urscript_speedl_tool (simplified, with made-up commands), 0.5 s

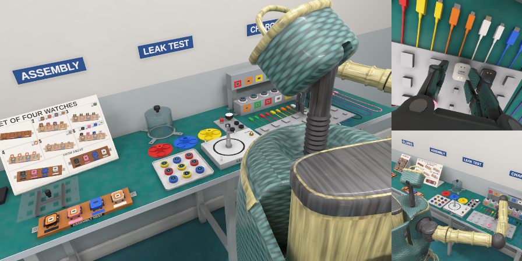R 481 629 1271, 0 100 1, 91 -1 41, 47. Base. Camera 1459, -5 49 87, 99 11 0

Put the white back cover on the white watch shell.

speedl(in_tool([0.003, 0.017, 0.007, -0.01, 0.02, -0.09]), a=5)
rq_move(149)
set_base([0.000, 0.000, 0.000])
